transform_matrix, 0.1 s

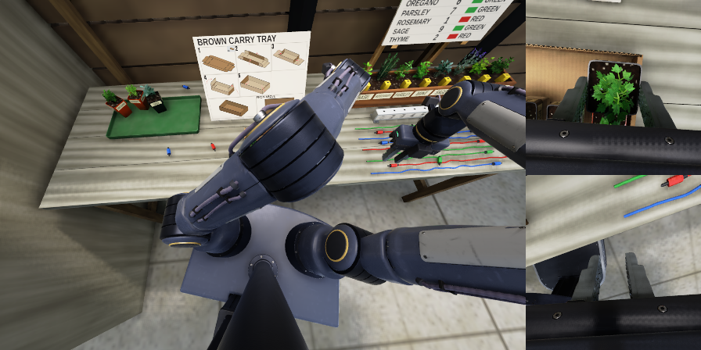R 359 -337 162, 0 0 -100, 0 -100 0, 26. L 482 -96 149, 33 8 -94, 24 -97 0, 54. Base. Camera 29 9 642, 38 7 -92, 18 -98 0
right matrix: 1.000 -0.003 -0.004 0.359 -0.003 -1.000 0.000 -0.337 -0.004 0.000 -1.000 0.162; gripper: 0.026
left matrix: 0.913 0.242 0.328 0.482 0.226 -0.970 0.084 -0.096 0.338 -0.003 -0.941 0.149; gripper: 0.054
base: 0.000 0.000 0.000

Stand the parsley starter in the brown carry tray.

right matrix: 1.000 -0.003 -0.004 0.359 -0.003 -1.000 0.000 -0.337 -0.004 0.001 -1.000 0.162
left matrix: 0.913 0.242 0.328 0.482 0.226 -0.970 0.085 -0.096 0.339 -0.003 -0.941 0.124; gripper: 0.044
